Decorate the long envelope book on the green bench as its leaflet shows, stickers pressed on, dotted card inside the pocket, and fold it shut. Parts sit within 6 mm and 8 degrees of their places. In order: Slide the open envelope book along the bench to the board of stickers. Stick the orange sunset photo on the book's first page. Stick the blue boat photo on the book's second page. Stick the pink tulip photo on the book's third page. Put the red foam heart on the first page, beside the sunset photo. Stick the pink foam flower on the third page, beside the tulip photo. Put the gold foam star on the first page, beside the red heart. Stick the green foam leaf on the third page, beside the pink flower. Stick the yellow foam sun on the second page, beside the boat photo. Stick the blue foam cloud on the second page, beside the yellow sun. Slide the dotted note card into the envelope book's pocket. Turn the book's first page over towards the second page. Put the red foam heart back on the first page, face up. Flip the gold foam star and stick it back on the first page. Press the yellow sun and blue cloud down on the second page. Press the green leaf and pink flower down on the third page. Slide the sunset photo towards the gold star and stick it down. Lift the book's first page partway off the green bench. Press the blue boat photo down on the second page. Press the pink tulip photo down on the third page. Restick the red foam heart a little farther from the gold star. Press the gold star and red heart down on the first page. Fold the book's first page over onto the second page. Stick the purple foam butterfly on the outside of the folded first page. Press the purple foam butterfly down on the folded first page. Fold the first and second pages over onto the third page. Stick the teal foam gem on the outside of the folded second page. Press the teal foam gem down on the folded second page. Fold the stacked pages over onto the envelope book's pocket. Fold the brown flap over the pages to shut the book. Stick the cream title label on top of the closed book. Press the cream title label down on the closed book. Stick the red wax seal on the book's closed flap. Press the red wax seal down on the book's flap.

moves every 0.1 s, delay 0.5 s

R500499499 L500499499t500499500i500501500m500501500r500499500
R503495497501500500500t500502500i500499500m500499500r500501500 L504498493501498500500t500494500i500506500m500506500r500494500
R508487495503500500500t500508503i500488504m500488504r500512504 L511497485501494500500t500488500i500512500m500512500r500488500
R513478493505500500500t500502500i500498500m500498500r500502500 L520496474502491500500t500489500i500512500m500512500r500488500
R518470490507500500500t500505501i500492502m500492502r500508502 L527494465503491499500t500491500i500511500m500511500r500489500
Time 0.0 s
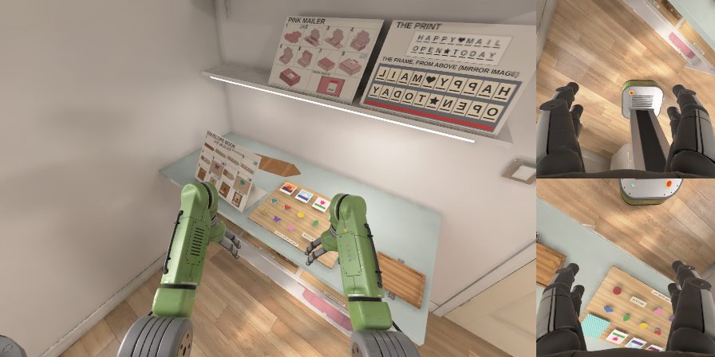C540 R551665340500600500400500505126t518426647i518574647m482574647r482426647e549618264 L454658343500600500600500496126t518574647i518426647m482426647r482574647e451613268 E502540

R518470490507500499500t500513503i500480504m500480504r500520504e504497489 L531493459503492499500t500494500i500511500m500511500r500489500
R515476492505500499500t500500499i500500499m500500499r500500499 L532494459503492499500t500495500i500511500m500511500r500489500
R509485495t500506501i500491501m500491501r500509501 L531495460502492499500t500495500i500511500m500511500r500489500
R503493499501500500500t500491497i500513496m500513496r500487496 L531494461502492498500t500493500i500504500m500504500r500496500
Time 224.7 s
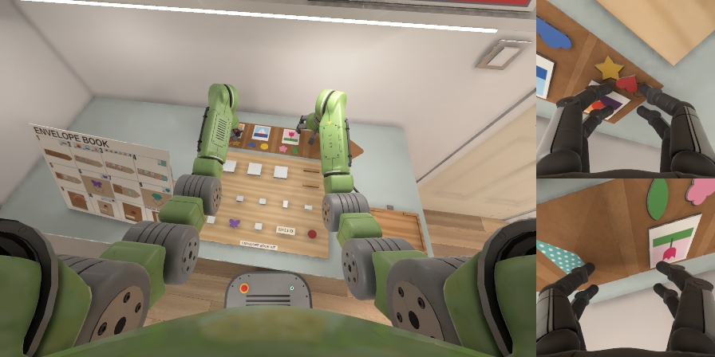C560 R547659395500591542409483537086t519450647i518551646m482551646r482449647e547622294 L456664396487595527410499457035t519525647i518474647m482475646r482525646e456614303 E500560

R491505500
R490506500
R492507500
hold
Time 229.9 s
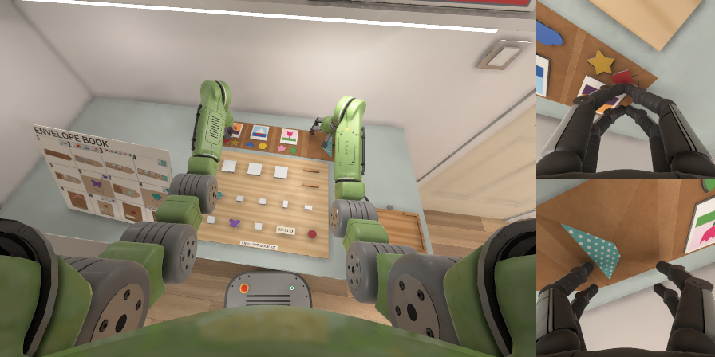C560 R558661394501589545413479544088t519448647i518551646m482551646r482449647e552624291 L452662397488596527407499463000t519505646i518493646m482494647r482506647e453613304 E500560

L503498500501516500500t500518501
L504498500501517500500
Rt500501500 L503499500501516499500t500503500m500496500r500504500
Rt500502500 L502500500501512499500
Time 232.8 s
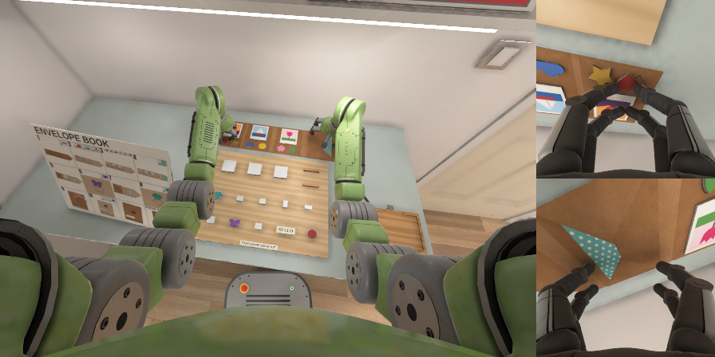C560 R558661394500589545413478544086t518449647i518551646m482551646r482449647e552625291 L454664397500595532400500499017t519516647i518484647m482493644r482507644e452616301 E500560

L500497499
L500495499
L499494500
Rt501498499 L497495501500503500500
L495497502500506500500
L493499502500508500500
Rt500499500 L493499502500508500500
L495499501500505500500
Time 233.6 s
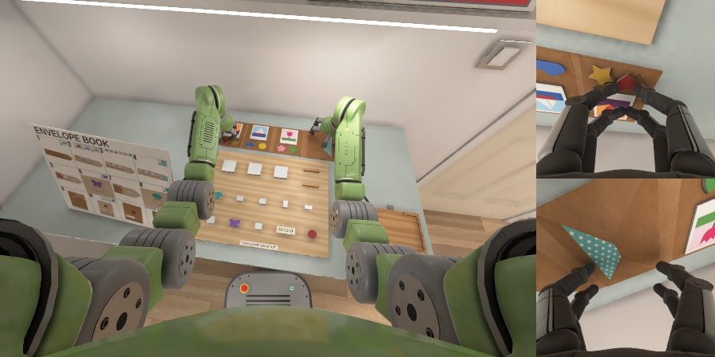C560 R558661394500589545413478544086t518449647i518551646m482551646r482449647e552624291 L455663397500595532400500499017t519516647i518484647m482493644r482507644e452616301 E500560

hold
hold
hold
hold
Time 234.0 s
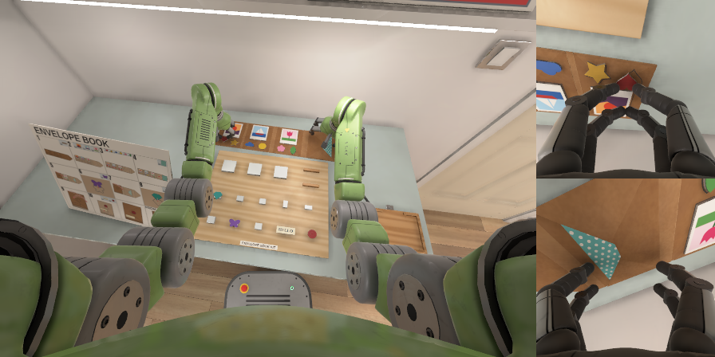C560 R558661394500589545413478543087t519449646i518551646m482551646r482449647e552625291 L452662398502595532400500508017t519516647i518484647m482493644r482507644e450615302 E500560

L500502497
L501506495
L501508496
Rt499500501 L500507498
L500506498
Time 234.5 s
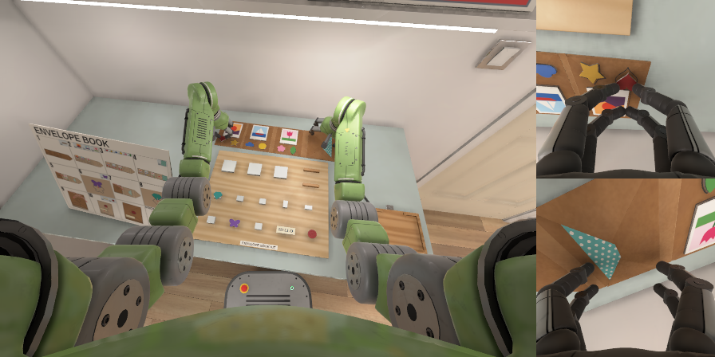C560 R558661394500589545413478543087t519449646i518551646m482551646r482449647e552625291 L451662399503595531401500511017t519516647i518484647m482493644r482507644e449614302 E500560

hold
hold
hold
hold
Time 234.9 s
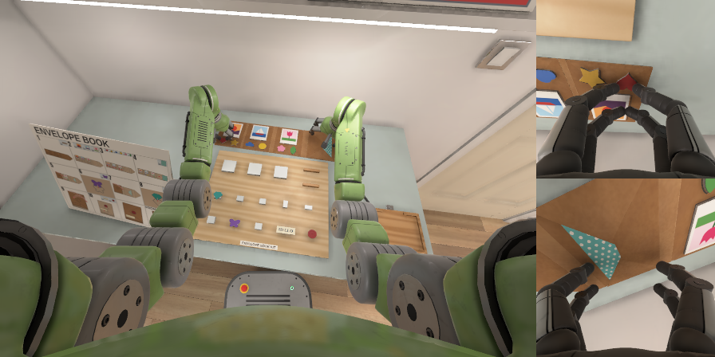C560 R558661394500589545413478543087t519449646i518551646m482551646r482449647e552625291 L452664398503595532401500511017t519516647i518484647m482493644r482507644e449616301 E500560

L500504499t500492497i500511496m500500499r500499500
Rt501500499 L500503499t500499498i500503498m500493501r500507501
L500502499t500506499i500495499m500485502r500515502
L499501498t500508500i500491500m500483503r500517503
L499498498t500509501i500490501
L500495498t500507501i500491501
L504492498t500502500
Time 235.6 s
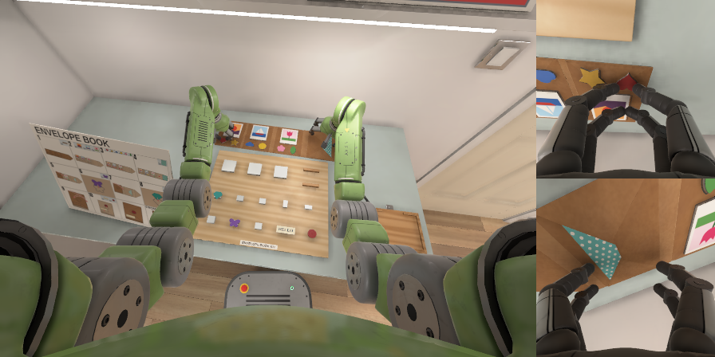C560 R558661394500589545413478544087t518449647i518551646m482551646r482449647e552625291 L452664398503595532401500511017t518517647i518484647m482493644r482507644e449615302 E500560

L509491496500501500500t500499500i500499500r500501500
L513495495500502500500i500501500
Rt500501501 L514500495500502500500i500502500
L510505496
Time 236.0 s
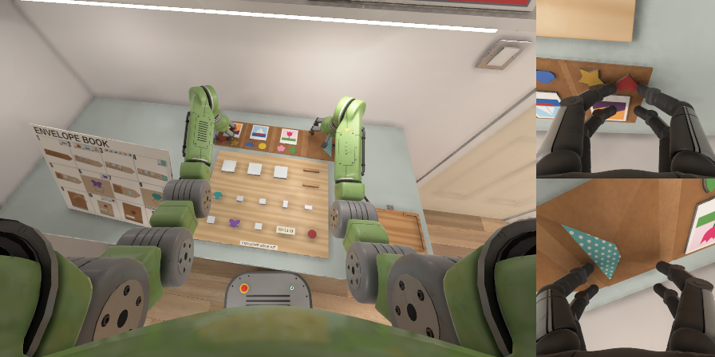C560 R558661394500589545413478543087t519448646i518551646m482551646r482449647e552624291 L452664398503595531401500510030t518524646i518478646m482477646r482522647e449616301 E500560

L503508497
L500510498
L499509499
L499509499
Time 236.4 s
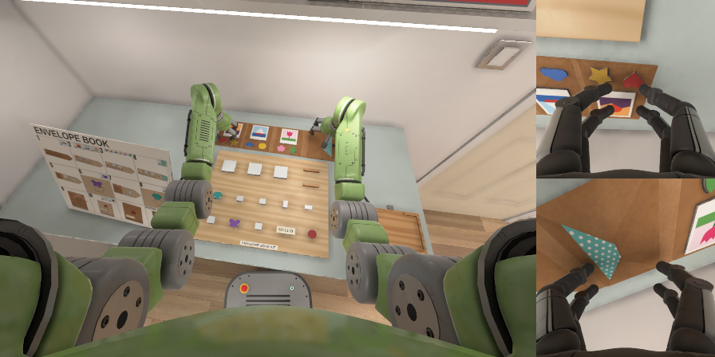C560 R558661394500589545413478543087t519449646i518551646m482551646r482449647e552625291 L455662397504595531401500512036t518525647i518473647m482475647r482525647e451616301 E500560

hold
L499509499
hold
Rt500499499
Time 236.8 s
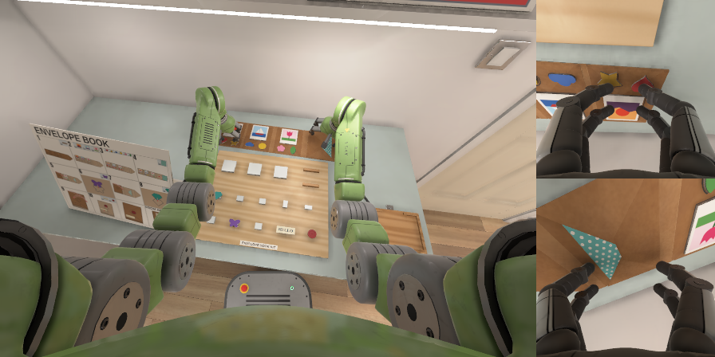C560 R558661394500589545413478543086t519449647i518551646m482551646r482449647e551625291 L458664396504595532401500513034t518525647i518475646m482475647r482525647e452617300 E500560

Li500500501
hold
Li500500502
Lt500504501i500497502m500497500r500503500
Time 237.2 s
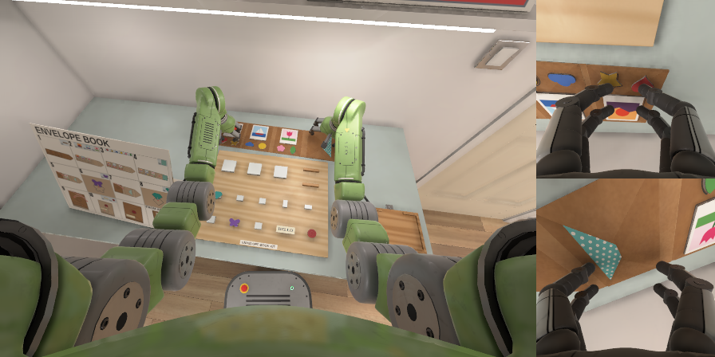C560 R558661394500589545413478543086t519450647i518551646m482551646r482449647e551625292 L457664397504595531401500513034t518525646i518475646m482475647r482525647e451616301 E500560

R499501500 L499505499
R499503500 L499501499t500505501i500496502
Rt500500501 L499495499i500495502
R500503499 L498489500501499500500t500504500
R500503499t500501501 L496489504502494498500t500500499i500497500
L494494507502488497500t500498499i500500499
L492498510502484496500i500501499
L490498512502482496500
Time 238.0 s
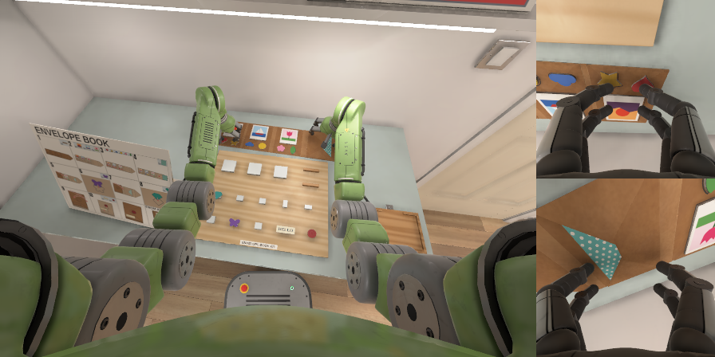C560 R558662394500589545413478544087t519448646i518551646m482551646r482449647e552624291 L457663396504595531401500513038t518528647i518474647m482473647r482527647e452616301 E500560

Rt500501500 L489499512502481496500
L490499512502481496500
L490499511503481495500
Rt500501501 L490498511503481495500
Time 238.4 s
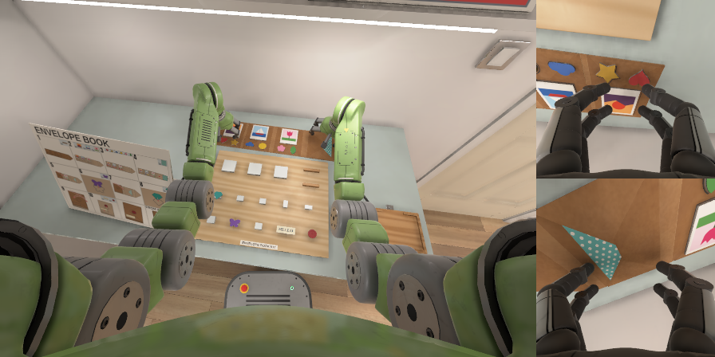C560 R558661394501589545413479544087t518449647i518551646m482551646r482449647e552624291 L456660399503594533400503501042t518529646i518471647m482472647r482528647e451615302 E500560

L490498512502481495500
Rt500501501 L490499512502482496500
L492501508502485497500
L495503505502490498500
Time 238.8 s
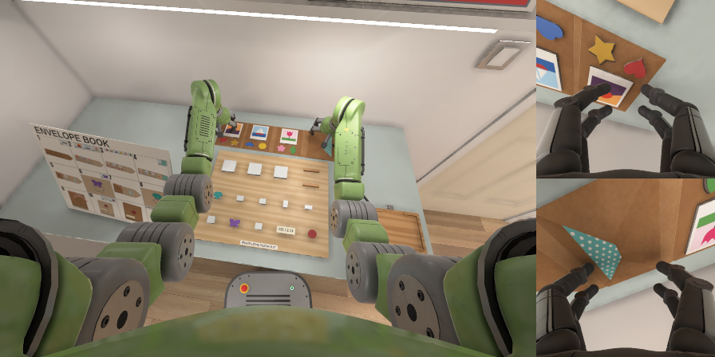C560 R558662394501589545413479544087t518449646i518551646m482551646r482449647e552624291 L452660403500593536403509477041t518528646i518471647m482472647r482528647e450613304 E500560

L498508503501495499500
L500511501
L500508499
Rt500501500
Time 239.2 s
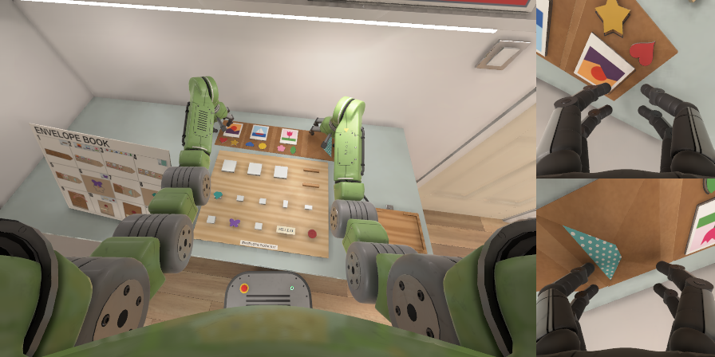C560 R558661394501589545413479544086t518449647i518551646m482551646r482449647e552624291 L447660409496592538414516452041t518528646i518471647m482472647r482528647e449610308 E500560

hold
Lt500501501
hold
L503500499
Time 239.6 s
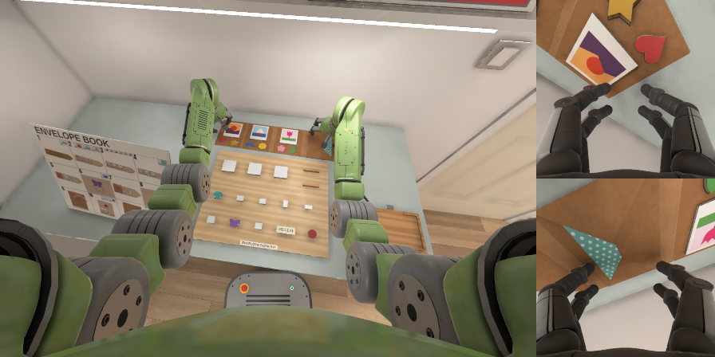C560 R558661394501589545413479544086t518449647i518551646m482551646r482449647e552624291 L446663410494592539420519444041t518528646i518471647m482472647r482528647e449610309 E500560

L505501499
L506501499
L505501499
hold
L502500499t501501500
L501496499
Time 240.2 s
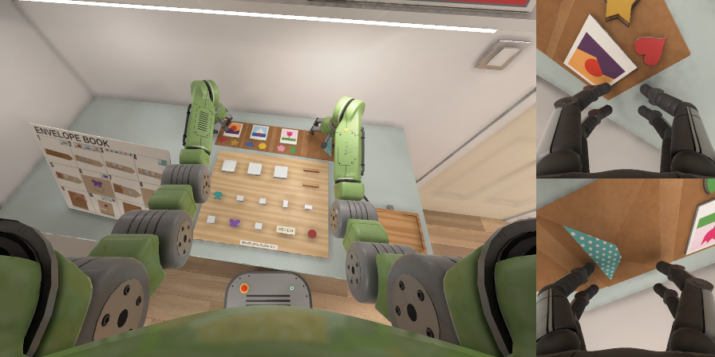C560 R558662394501589545413479544086t518449647i518551646m482551646r482449647e552624291 L446663410494592539419519444040t518528647i518471647m482472647r482528647e449610309 E500560

L502490499
L503481499
L506474498t500499500
L510469498
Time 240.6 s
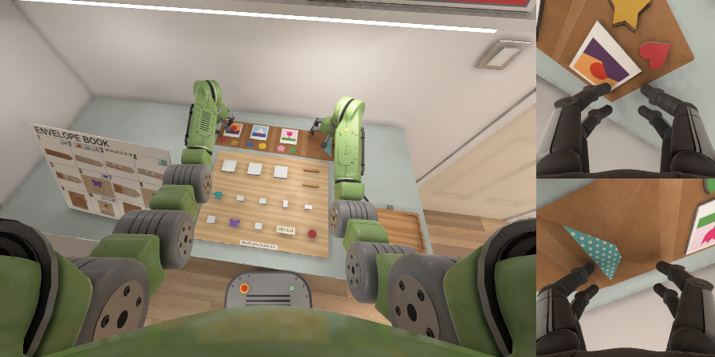C560 R558662394501589545413479544086t518449647i518551646m482551646r482449647e552624291 L448663410494592539419518444041t518528647i518471647m482472647r482528647e450610309 E500560

Rt501502500 L514469497t500498500
L518471497t500497499
L521474496t500496499
L523477496
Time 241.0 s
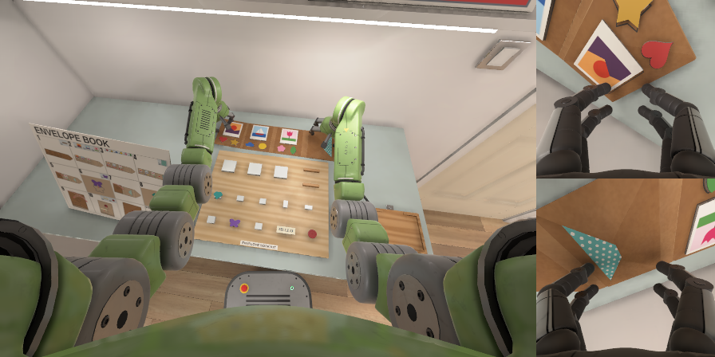C560 R558662394501589545413479544087t518449647i518551646m482551646r482449647e552624291 L448659410494592539419519444042t519530647i518471647m482472647r482528647e451609309 E500560

L522483495t500495499
L514491497
hold
L501501500
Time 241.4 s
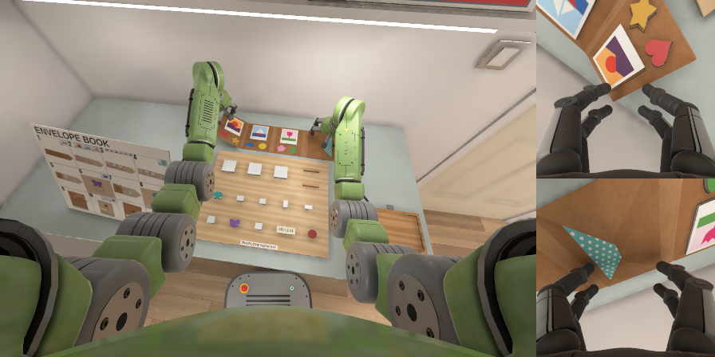C560 R558662394501589545412479544087t518449646i518551646m482551646r482449647e552624291 L453647409494592539419519444043t518530647i518471647m482472647r482528647e453607309 E500560

Lt501497500
L503501499
L511497498t501497500
L521493496
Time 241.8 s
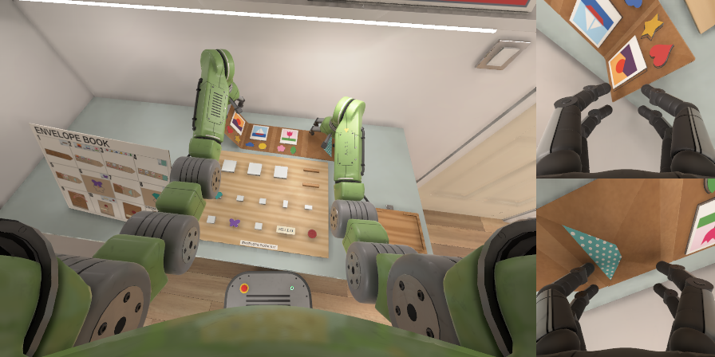C560 R558662394501589545412479543086t519449646i518551646m482551646r482449647e551624291 L461639408494592539419518444041t518528646i518471647m482472647r482528647e456604310 E500560

L530493494
Rt500502501 L533496494
L534501494
L534505494
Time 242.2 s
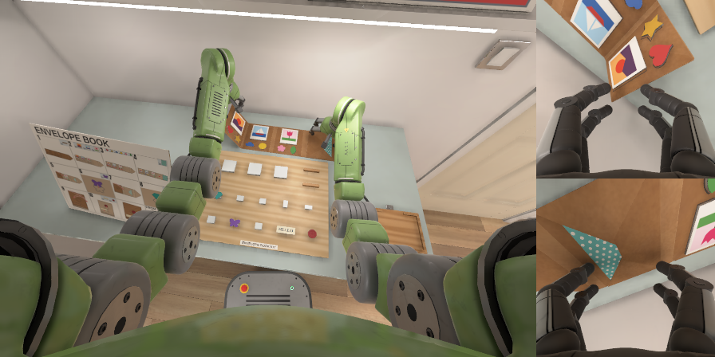C560 R558662394501589545412479543086t519449646i518551646m482551646r482449647e552624291 L462638408494592539419518444040t518528647i518471647m482472647r482528647e458604310 E500560

L533510494t500501500
L531513495
L529517495t500504501
Rt501500500 L526519495t500505502
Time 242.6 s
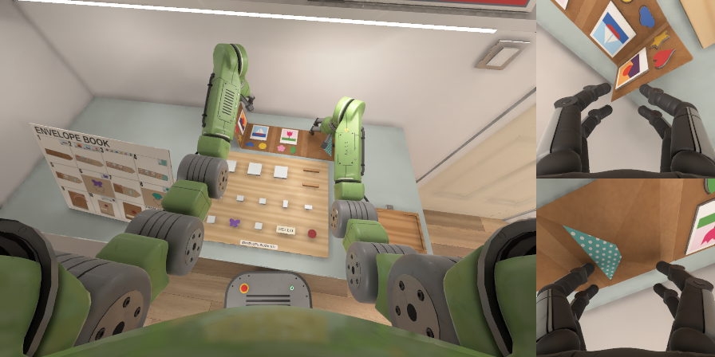C560 R558662394501589545412479543086t519449646i518551646m482551646r482449647e552625291 L472635406494592539419518444039t519526646i518471647m482472647r482528647e462603310 E500560

L521521496t500506502
Rt500499500 L517522497t500507502
L512525497t499508502
L508525498t499502500
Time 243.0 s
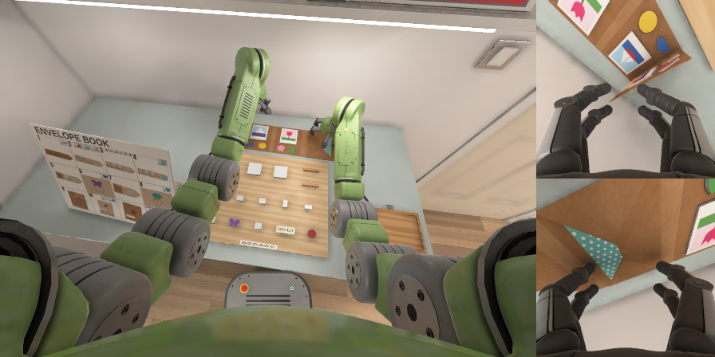C560 R558661394501589545412479544085t518450647i518551646m482551646r482449647e551624291 L488638403494592538419518444036t519523645i518471647m482472647r482528647e470603309 E500560

Rt500499500 L502524498t500499499
L497521499t500498499
L496513500
Rt500499500
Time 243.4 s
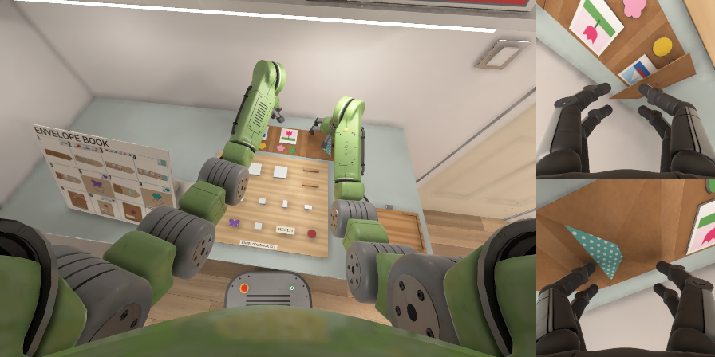C560 R558661394501589545413479544085t519450647i518551646m482551646r482449647e551624291 L497647402494592538419518444041t519529647i518471647m482472647r482528647e473605307 E500560

hold
hold
R500500499t500505500i500494500m500494500r500506500 L497492492500502500500
R500497499t500511500i500488500m500488500r500511500 L495487482500504501500
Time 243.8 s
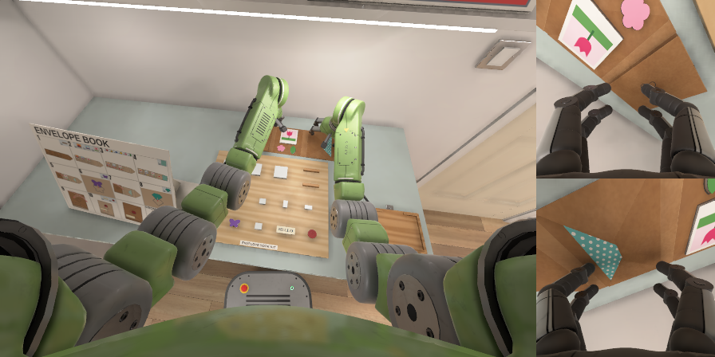C560 R558662394501589545413479544086t518449647i518551646m482551646r482449647e551624291 L497655401494592538419518444041t519529646i518471647m482472647r482528647e473607306 E500560

R504494498t500512500i500488500m500487500r500512500 L491490468499507502500
R509491496500498500500i500488500m500488500r500512500 L487496455499510503500
R512493495500497500500t500504500i500488500m500488500r500512500 L485499448499511503500
R512496496499497500500t500508500i500488500m500488500r500512500 L485499447498511503500
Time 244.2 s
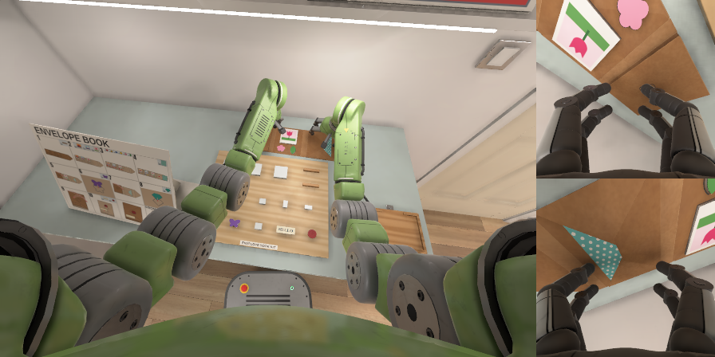C560 R558662394501589545413479544085t518450646i518550646m482550646r482450647e551624291 L497656400495592539419518445041t518529646i518471647m482472647r482528647e473609304 E500560

R513499496499498500500t500511500i500489500m500489500r500512500 L486500449497512503500
R513499497499498500500t500512500i500495500m500495500r500505500 L486501450497512503500
R513500496499497500500t500505500i500496500m500496500r500504500 L485501449498511503500
R513499496t500504500r500502500 L485501449498511504500
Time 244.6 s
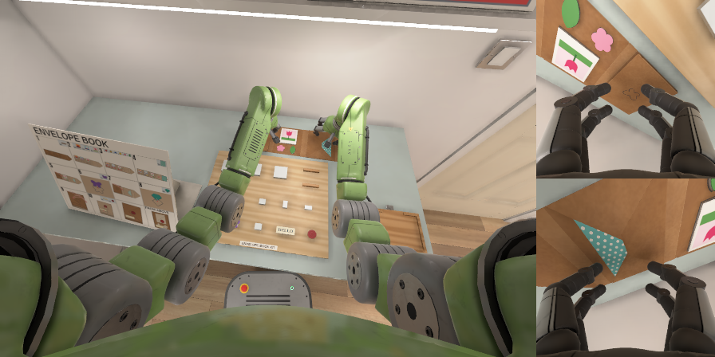C560 R560659393500590545412479542060t518461646i518537646m482537646r482463647e552624290 L493653386496592539413516454041t518529646i518471647m482472647r482528647e469617295 E500560

R513499496499498500500i500494499m500494499r500507499 L486500448498512504500
R513499496499497500500i500499500m500499500r500501500 L486500448497512503500
R513499496t500502499i500496499m500496499r500504499 L485501448497511503500
R513500496499498499500t500501500i500501500m500502500r500498500 L485501449498511503500
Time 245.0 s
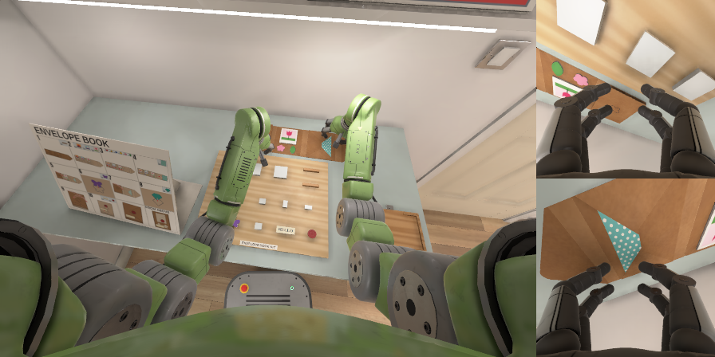C560 R566659392498590543410479539037t518473646i518526646m482526646r482474647e555624291 L487653365500593538406512469041t518529646i518471647m482472647r482528647e463627278 E500560

R512500496499497499500 L486500449498512503500
R513499496i500502501 L486500449498512503500
R513499496499498500500m500501501 L486501449497511504500
R513499496499497500500 L486502451497511504500
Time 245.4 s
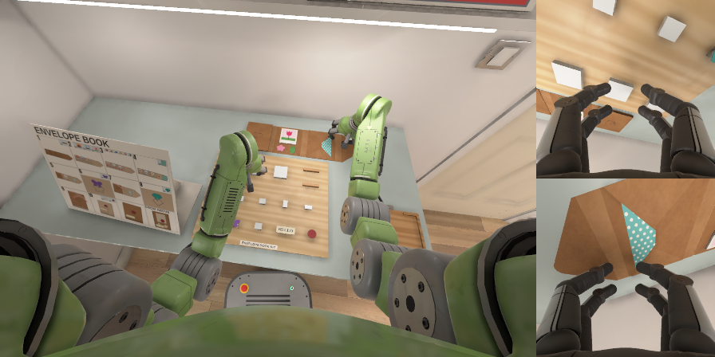C560 R573659391496591542409479536031t518476646i518523646m482522646r482478646e559623292 L481653341502593536401507488041t518529646i518471647m482472647r482528647e454632256 E500560

R513499497499497500500 L489506461498509502500
R513500497499497500500 L492512474499506501500
R513503497 L496515487
R512507497499499499500 L499515495
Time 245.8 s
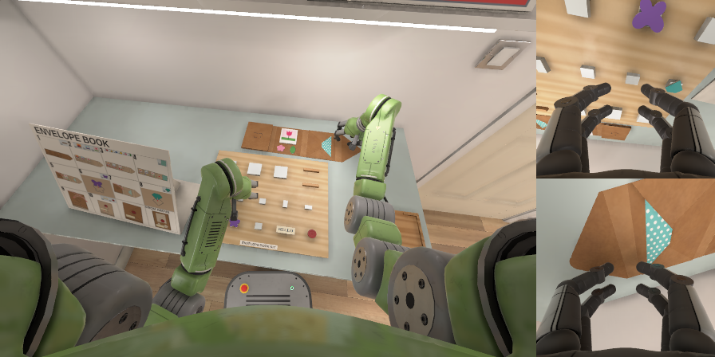C560 R578659389495591540408480533032t518476646i518524647m482524646r482476646e561622292 L475653320504594533400503504041t518529646i518471647m482472647r482528647e446632237 E500560

R507510497500499499500 L500509499
R503512498 L499503499
R500508499500500500500
hold
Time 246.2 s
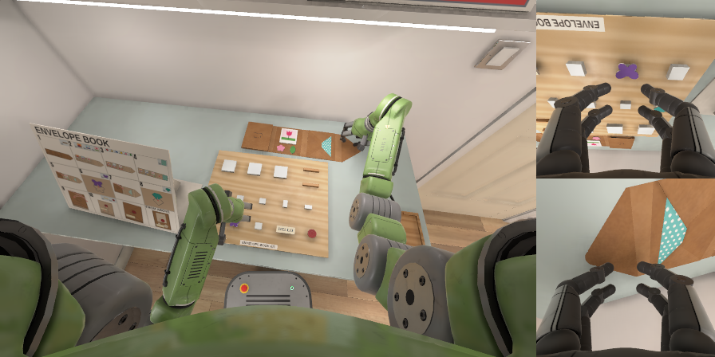C560 R583660388493592539406481529032t518476646i518524647m482524647r482476646e564621293 L472656309505595532401501514041t518529646i518471647m482472647r482528647e441631226 E500560

Rt500498501
Rt501497501
Lt500498500i500504499m500503500r500496499
Rt501497502 L500500499500500501500t500492500i500509499m500508500r500491499
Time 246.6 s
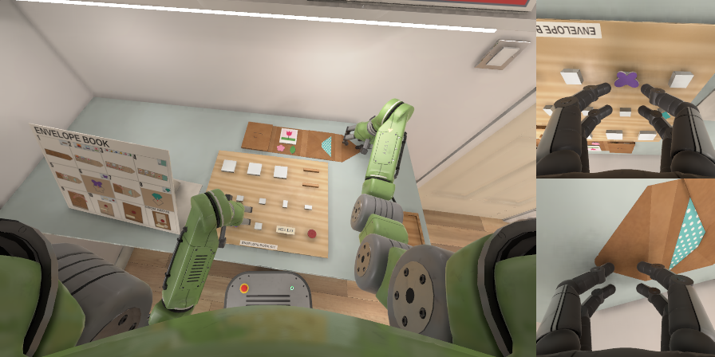C560 R586664388494592539406482528031t518478646i518524647m482524647r482476646e565622292 L472659308505595531401500514041t518529646i518471647m482472647r482528647e440632224 E500560

Rt500497502 L499501498t500488500i500513500m500512500r500487500
Rt500496502 Lt500488500i500512500m500512500r500488500
Lt500492500r500493500
Lt500498499i500506498m500504498r500496498
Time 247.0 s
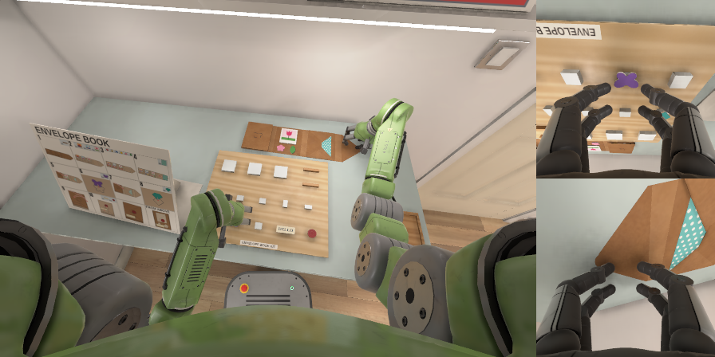C560 R586664388494592538406482529031t518478646i518524647m482524647r482476646e565621293 L472659308505595531401500514041t518529646i518472647m482472647r482528647e440632224 E500560

Lt500496497i500510495m500507496r500493496
Rt500495501 Lr500494497
Li500510496r500496498
Lm500501500
